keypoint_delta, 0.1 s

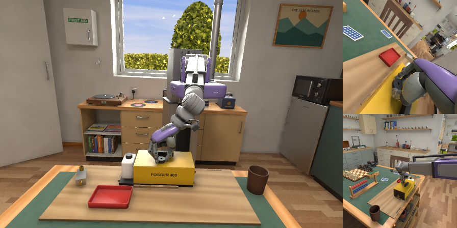R -22 344 593, 0 100 1, -98 0 -19, 21, tips 16 28 122, 24 64 123, 6 64 123, -8 30 73, -17 31 65. Base. Camera 758, 1 28 96, 100 -5 0

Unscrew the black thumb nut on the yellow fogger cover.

R501500501481500504517499493t503534484i497481494m499483492r500499496l501500496 B500500500
